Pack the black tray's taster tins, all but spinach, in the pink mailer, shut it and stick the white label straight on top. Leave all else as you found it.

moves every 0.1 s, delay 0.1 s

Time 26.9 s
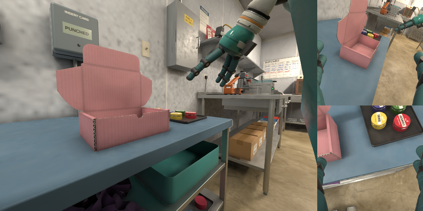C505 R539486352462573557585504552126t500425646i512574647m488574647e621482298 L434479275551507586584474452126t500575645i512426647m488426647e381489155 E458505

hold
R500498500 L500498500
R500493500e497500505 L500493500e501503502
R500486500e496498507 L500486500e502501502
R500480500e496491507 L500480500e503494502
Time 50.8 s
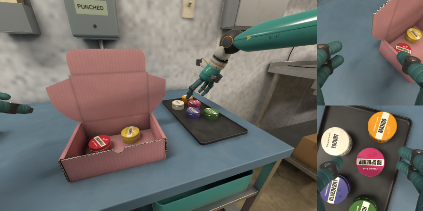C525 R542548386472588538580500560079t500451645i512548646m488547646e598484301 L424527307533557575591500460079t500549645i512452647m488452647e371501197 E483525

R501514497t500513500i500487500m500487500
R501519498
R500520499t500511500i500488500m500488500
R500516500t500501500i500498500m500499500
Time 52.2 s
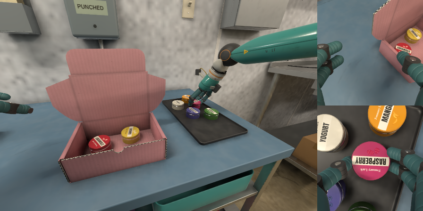C525 R542555385472588537580500560046t500468645i512531646m488532646e598487301 L424527307533557575591500460079t500549645i512452647m488452647e371501197 E483525

R492461481
R486470468500502500500
R481487456500503500500
R479496450499503500500
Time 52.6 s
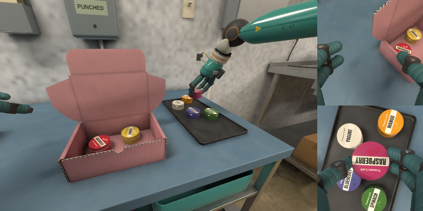C525 R538541374473588539581499558046t500468645i512531646m488532646e606479297 L424527307533557575591500459079t500549645i512452647m488452647e371501197 E483525

R478497450499503500500
R477497450499503500500
R476498450499503500500
R474498452500503500500
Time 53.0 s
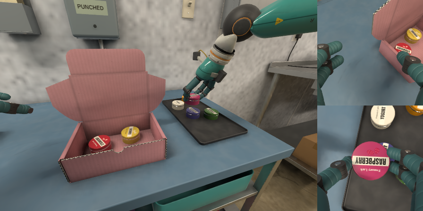C525 R528539352475588540584499554046t500468645i512531646m488532646e609479296 L424527307533557575591500459079t500549645i512452647m488452647e371501197 E483525

R471498455500503500500
R466498458499503500500
R461498461499503500500
R458498466500503500500
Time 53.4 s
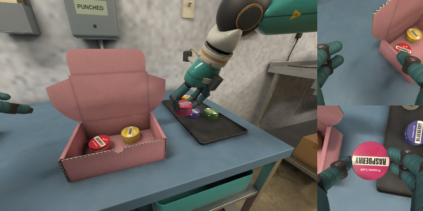C525 R514539333477588541586500550046t500468645i512531646m488532646e600484300 L424527307533557575591500460079t500549645i512452647m488452647e371501197 E483525

R455498470500503500500
R453498475500503500500
R451499478500503500500e443510514
R452501482500503500500
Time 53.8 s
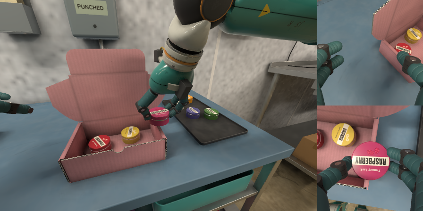C525 R491538319479588542589500545046t500468645i512531646m488532646e577491307 L424527307533557575591500460079t500549645i512452647m488452647e371501197 E483525

R456502486500503500500
R468504490
R480504494500501500500
R491503497
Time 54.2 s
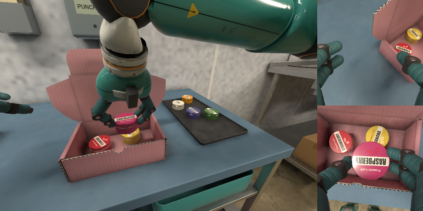C525 R478539315480588542590500543046t500468645i512531646m488532646e560493308 L424527307533557575591500460079t500549645i512452647m488452647e371501197 E483525

hold
hold
hold
hold
R500508500
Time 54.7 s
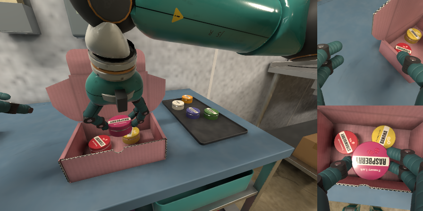C525 R476540314480588543591500542046t500468645i512531646m488532646e559494308 L424527307533557575591500460079t500549645i512452647m488452647e371501197 E483525

R499518500
R499527500
R499530500500500501500
R500528500
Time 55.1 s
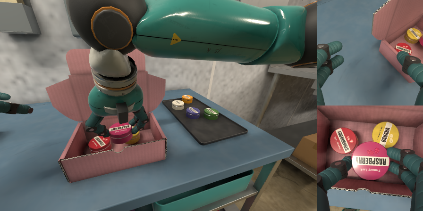C525 R476548314481588543591500542046t500468645i512531646m488532646e560499306 L424527307533557575591500460079t500549645i512452647m488452647e371501197 E483525

R500522500
R500515500
R500510499
R500505500
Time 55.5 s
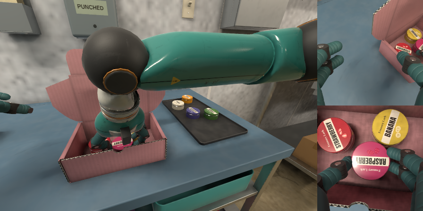C525 R476557314480588543591500542046t500468645i512531646m488532646e560503305 L424527307533557575591500460079t500549645i512452647m488452647e371501197 E483525

hold
R500500500
hold
Rt500510498i500493499m500491498
Rt500503500i500498500m500497500
R500501500t500499500i500501500m500501500
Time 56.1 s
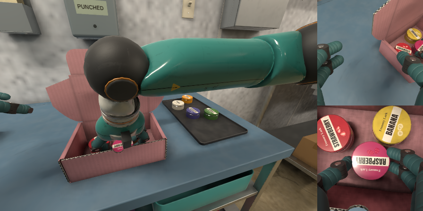C525 R476558314480588543591500542047t500468645i512531646m488532646e560503305 L424527307533557575591500460079t500549645i512452647m488452647e371501197 E483525

R500500500t500498500i500502500m500502500
R500497500t500497500i500503500m500503500
R500488500t500496500i500504500m500504500
R500478500t500488500i500512500m500512500
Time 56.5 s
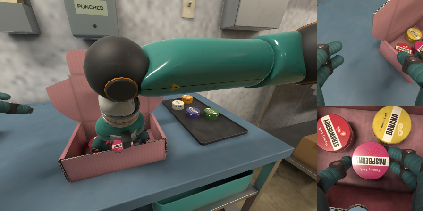C525 R476557314480588543591500542052t500465646i512534646m488534647e560502305 L424527307533557575591500460079t500549645i512452647m488452647e371501197 E483525

R500467500t500487500i500514500m500513500
R503460501i500511500
R517465505
R532476510501501500500
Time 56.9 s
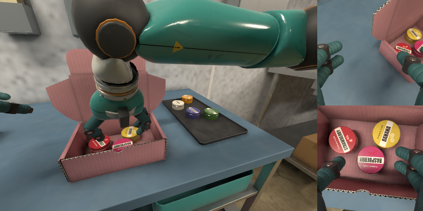C525 R477542315479588543590501543077t500452646i512547647m488546647e563494308 L424527307533557575591500460079t500549645i512452647m488452647e371501197 E483525

R543488513501502500500t500499500
R547497514501502500500
R548501517501502500500
R547502520501502500500
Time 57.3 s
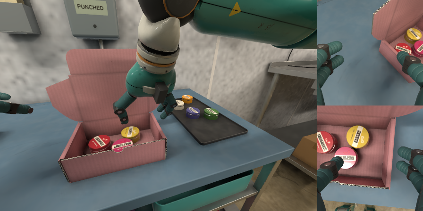C525 R496538320480587545591500540079t500451646i512547647m488547647e584489306 L424527307533557575591500459079t500549645i512452647m488452647e371501197 E483525

R545502523501502501500
R543503527501503501500
R537502533502503500500
R530502540502502500500
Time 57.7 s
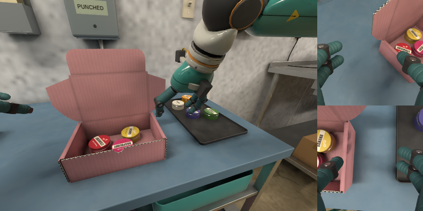C525 R515539331481586547593500537079t500451646i512548647m488547647e602484299 L424527307533557575591500459079t500549645i512452647m488452647e371501197 E483525

R520502546501502501500
R511503549501502501500
R503502551502502500500
R499501552502502500500
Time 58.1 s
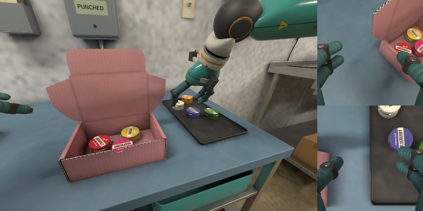C525 R523540352482585549594500534079t500451646i512548647m488547647e603483299 L424527307533557575591500460079t500549645i512452647m488452647e371501197 E483525

R498502551502502501500
R498503550502502501500
R498508547502502501500
R498514540502502500500
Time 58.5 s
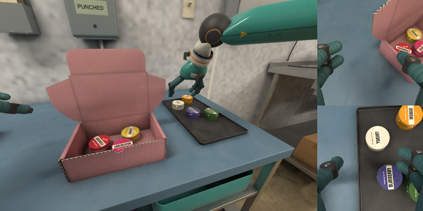C525 R523542377483584551595501531079t500451646i512548647m488547647e593485303 L424527307533557575591500460079t500549645i512452647m488452647e371501197 E483525

R498517525502502500500
R498516511
R500510502
hold
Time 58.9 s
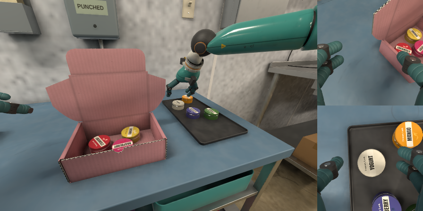C525 R522548384484583553596500530079t500451646i512548647m488547647e588489305 L424527307533557575591500460079t500549645i512452647m488452647e371501197 E483525

hold
hold
R500507499t500504500i500496500m500496500
R501514499t500512500i500488500m500488500
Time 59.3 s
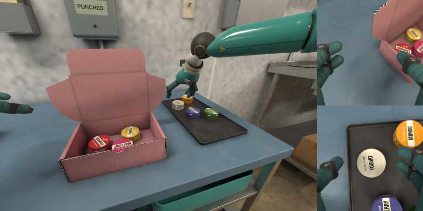C525 R522548384484583553596500529079t500451646i512548647m488547647e588489304 L424527307533557575591500460079t500549645i512452647m488452647e371501197 E483525

R502520499i500488500
R501520499t500509500i500488500m500488500
R499517499t500503500i500499500m500499500
R500511500t500504499i500497499m500496499
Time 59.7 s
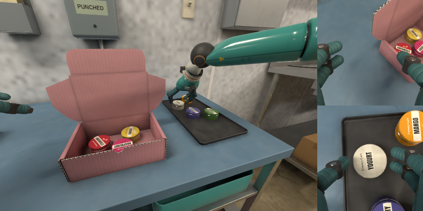C525 R523556383484583553596500529055t500463646i512535647m488535647e587493304 L424527307533557575591500460079t500549645i512452647m488452647e371501197 E483525

R500505500t500503500i500497500m500496500
Rt500505500i500495500m500495500
R500500500t500504500i500496500m500496500
Ri500498500m500498500
